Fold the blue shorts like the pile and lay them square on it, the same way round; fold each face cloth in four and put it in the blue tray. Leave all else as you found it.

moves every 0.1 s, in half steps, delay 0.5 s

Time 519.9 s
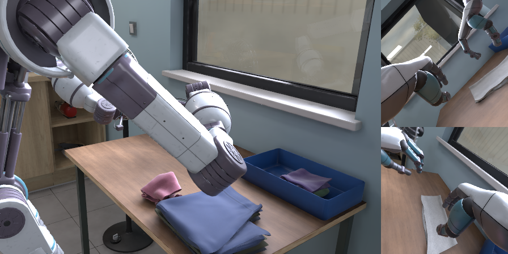C518 R514621600498599512517488598057t521520653i530597655m506597655e524590455 L473618633555566551432571481023t521464653i530420655m506420654e334538634

R510538529496466498500
R508542523498468497500
R503548514498470497500e493490536
R501550506499480498500e491500524
R502548503e488510511
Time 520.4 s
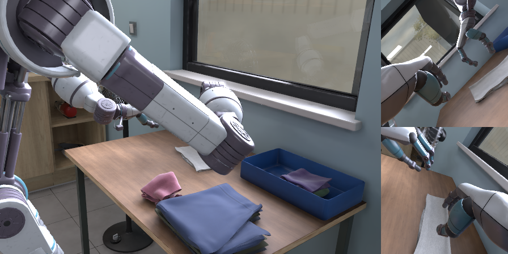C518 R517625608497600505486495599057t521520653i530597655m505597655e529581467 L473618633555566551432571481023t521464653i530420655m506420654e334538634

R499548498
R500534500
R500516500
hold
hold
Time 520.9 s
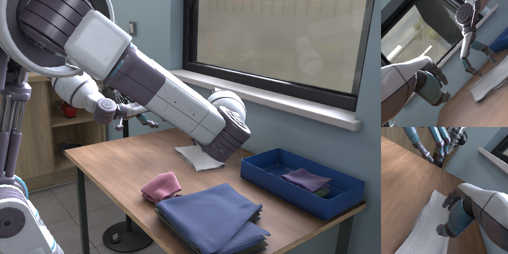C518 R519637614499600502460498592057t521520653i530597655m505597655e527578477 L473618633555566551432571481023t521464653i530420655m506420654e334538634

hold
R500502500
R500504500
R500506500
R500506500
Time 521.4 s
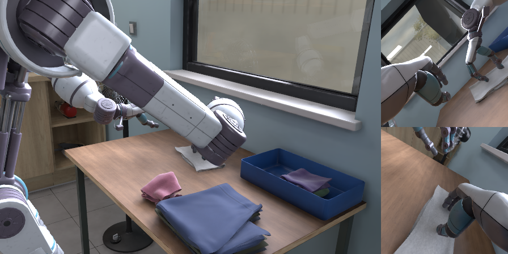C518 R519644614499600502460498592057t521520653i530597655m505597655e525581478 L473618633555566551432571481023t521464653i530420655m506420654e334538634

R500506500
R500508500
R500508500
R500506500
R500506500
hold
